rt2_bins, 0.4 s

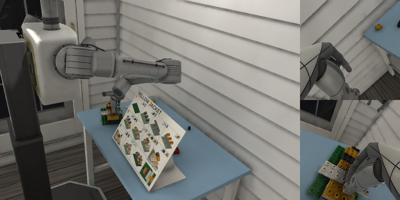R 370 123 802, -9 4 -99, 35 94 0, 0, tips 19 46 121, 20 55 122, 7 48 70, -11 45 62. L 472 470 903, 0 0 -100, -98 17 0, 26, tips 14 -21 134, 17 -80 135, 7 -47 80, -11 -44 71. Base. Camera -170 -1097 1572, 49 74 -46, 85 -52 6

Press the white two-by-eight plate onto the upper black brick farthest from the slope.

0 128 128 137 128 128 128 255 124 101 137 123 153 139 128 127 133 128 127 133 141 114 124 123 128 129 171 127 131 129 127 124 128 128 128 128 128 128 128 128 128 128
